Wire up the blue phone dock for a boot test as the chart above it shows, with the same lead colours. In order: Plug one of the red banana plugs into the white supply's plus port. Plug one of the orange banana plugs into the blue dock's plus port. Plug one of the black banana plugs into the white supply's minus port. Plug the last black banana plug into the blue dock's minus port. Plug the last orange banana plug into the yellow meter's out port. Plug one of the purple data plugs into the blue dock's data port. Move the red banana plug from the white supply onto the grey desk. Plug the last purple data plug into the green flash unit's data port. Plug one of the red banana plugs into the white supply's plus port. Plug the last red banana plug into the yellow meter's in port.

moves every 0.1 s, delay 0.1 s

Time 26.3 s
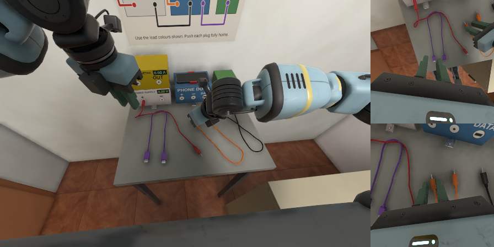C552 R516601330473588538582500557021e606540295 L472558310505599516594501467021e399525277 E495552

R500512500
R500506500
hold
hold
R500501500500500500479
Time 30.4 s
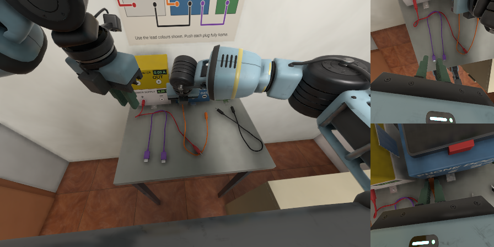C552 R503599357495588546599500510011e576540304 L472557310505599517594501467021e399525278 E495552

hold
R498501513
R498502515
R498502517504499501500
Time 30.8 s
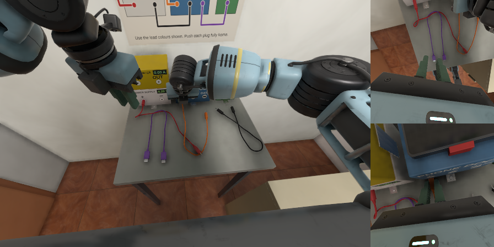C552 R503599358496589546599500510011e576540304 L472557310505598517594501467021e399525278 E495552

R498502519505499501500 L499502503
R498502518
hold
hold
R499501511503500501500
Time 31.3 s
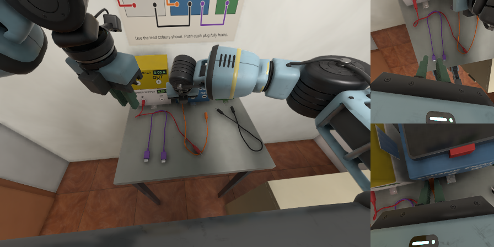C552 R503599359496588547599499510011e575541304 L472557310505598517594501467021e399525278 E495552

R499501506502500501500
R499500503
R499500501501500501500
R499500501
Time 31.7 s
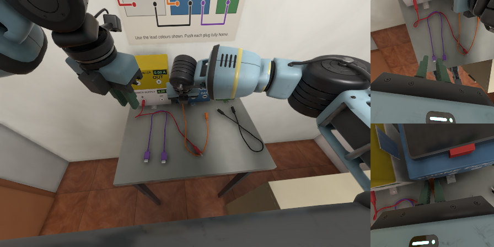C552 R503599358496588547599499510011e576540303 L472558310505599516594501467021e399525277 E495552

R499500501500499500510
hold
hold
hold
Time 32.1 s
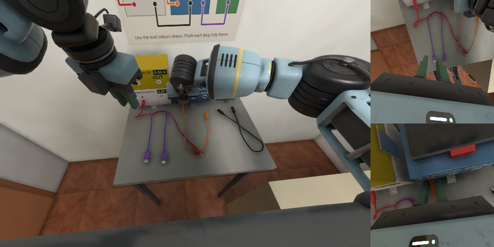C552 R503599358495588547599499511021e576540303 L472558310505599516594501467021e399525277 E495552

hold
hold
R504487496 L501493491e498492497
R510473491501499500500 L502485482
R519464489501494501500 L503478474
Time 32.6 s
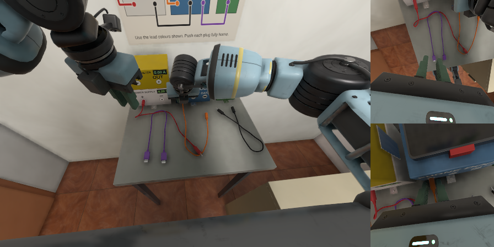C552 R504597357495588547599499511021e578539303 L472557308505599516594501467021e399524277 E495552

R528465488501489501500 L503476471
R536470489502486500500 L503479476
R541479490502485500500 L502485482e499484494
R544490491502485501500 L501492490e499486494
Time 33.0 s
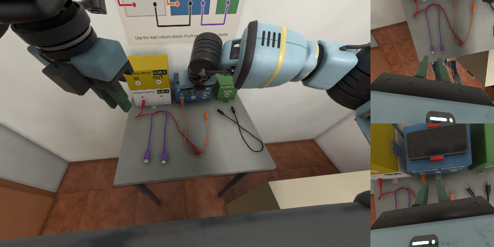C552 R515583352488587548597500525021e594532300 L473548298505598517594501467021e398518275 E495552

R546501491501485501500
R544514492501484500500
R540523493502484500500
R532528495502485501500e534513475
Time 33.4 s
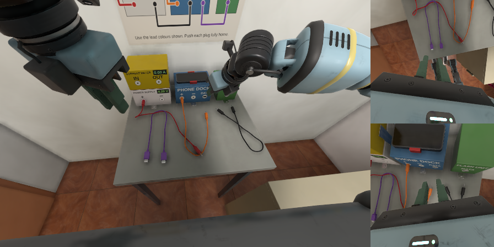C552 R534582348476585546588500547021e617534289 L473545295505599516594501467021e398514273 E495552

R524526496501487501500
R514520498501490501500
R506513499500494500500
R502507500 L500500500
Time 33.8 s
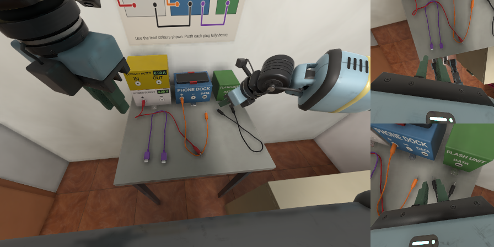C552 R545593346466584542578500563021e628540281 L473546295505599516594501467021e398514274 E495552

R501504500500499500500
R500502500
hold
hold
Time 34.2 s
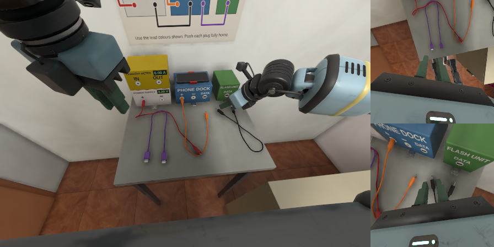C552 R545595346465584542576500565021e628541280 L473546295505599516594501467021e398514274 E495552

hold
hold
R499508501500502500500
R497516502
R497521502500502500500
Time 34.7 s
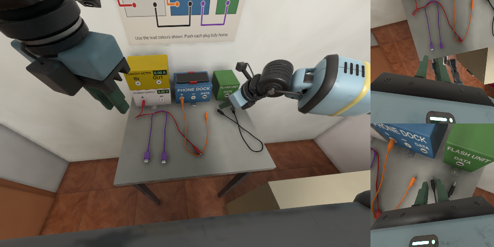C552 R545596347465584542577500564021e628541281 L473546295505599516594501467021e398514274 E495552

R498521502
R498517501
R499513500
R500507500
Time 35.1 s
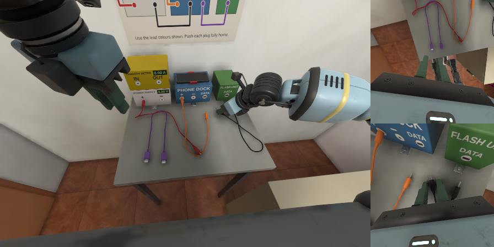C552 R544605347466584543578500563021e626545282 L473546295505599516594501467021e398514274 E495552

hold
R500505500499500499479
hold
hold
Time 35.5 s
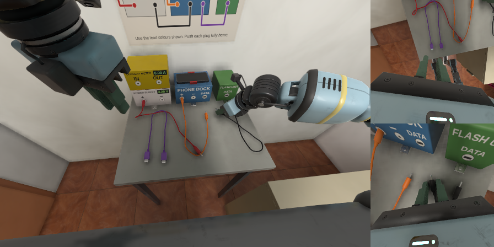C552 R543605347465583543578500563013e626546282 L473546295505599516594501467021e398514274 E495552

hold
hold
hold
R503505502500501499510
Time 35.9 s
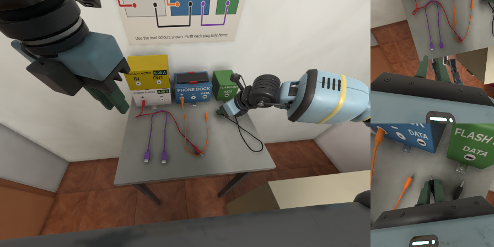C552 R543605347465584542578500563012e626546282 L473546295505599516594501467021e398514274 E495552

R503505502500501499507
hold
hold
R501505499
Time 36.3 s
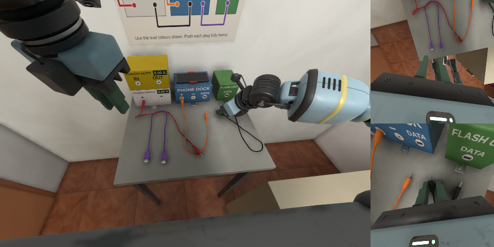C552 R544605347466583543578500562018e626546282 L473546295505599516594501467021e398514274 E495552

R502505498
R502505497
hold
R502505497499500499482
hold
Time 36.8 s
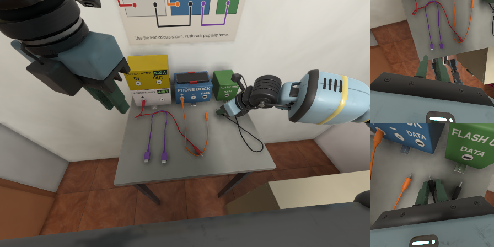C552 R544605347465583544578500562018e627546282 L473546295505599516594501467021e398514274 E495552

hold
hold
hold
hold
R498490500499502499500
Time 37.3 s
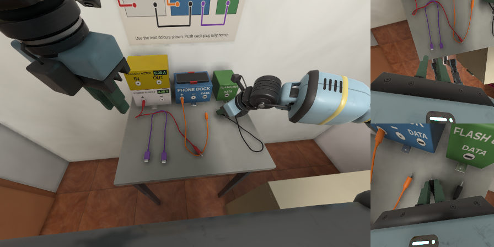C552 R544605347465583543578500563011e627546282 L473546295505599516594501467021e398514274 E495552

R491475500499504499500
R475465501500507500500e482483516
R464468500500511500500
R455475500500512500500
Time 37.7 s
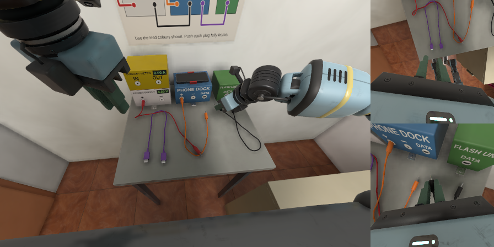C552 R539597347468584545582500558011e623542285 L473546295505599516594501467021e398514274 E495552

R452482501500511500500
R450488501501511500500
R450493502501511500500
R449498502501510501500
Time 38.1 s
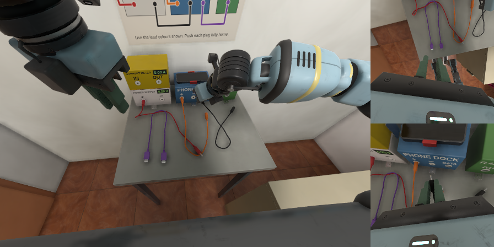C552 R521588347476584549589500545011e605537296 L473545295505599516594501467021e398514274 E495552

R449502502500510501500e443498515
R450507502500511500500
R451511503501512500500
R458517504501512500500
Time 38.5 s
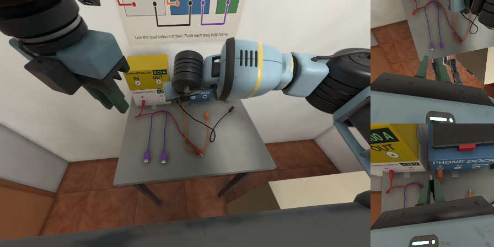C552 R496588348485583553596500528011e580537303 L473545295505599516594501467021e398514274 E495552

R468521505501512500500
R482518505501508501500
R492513504501504501500
R498507502
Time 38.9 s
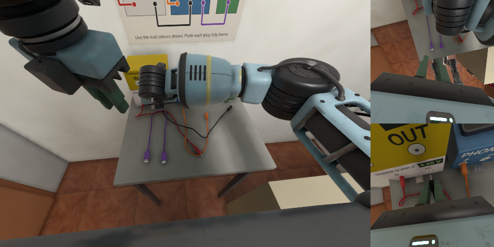C552 R483596350494583555599499512011e561542303 L473545295505599516594501467021e398514274 E495552

R500505501
hold
hold
hold
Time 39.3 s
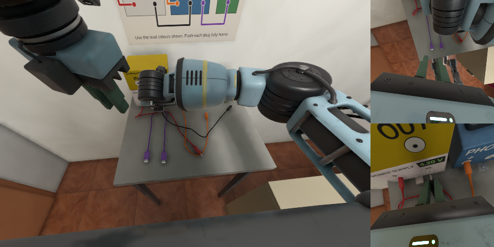C552 R482599351494583556599500510011e560543303 L473545295505599516594501467021e398514274 E495552

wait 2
R500500503
R500500507
R499500507
R499500506
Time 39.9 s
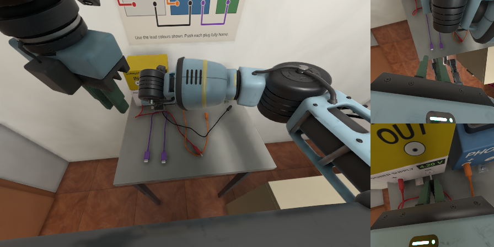C552 R482599352494583556599500510011e559543303 L473545295505599516594501467021e398514274 E495552

R499500507501500500500
R499500509
R499500511
R499500514502500500500
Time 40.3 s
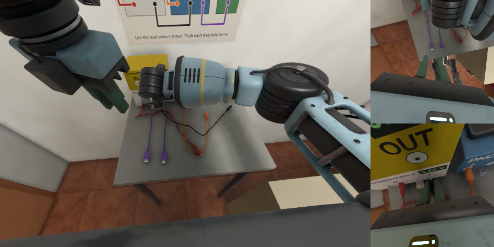C552 R481599355494583556599500511011e558543303 L473545295505599516594501467021e398514274 E495552

R499501512
R499501512
hold
hold
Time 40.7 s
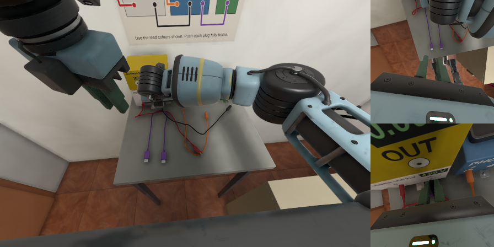C552 R481599356495583556599499510011e556544303 L473545295505598517594501467021e398514274 E495552

R499501513503500501500
R499501516
R499502518504500501500
R499502519
hold
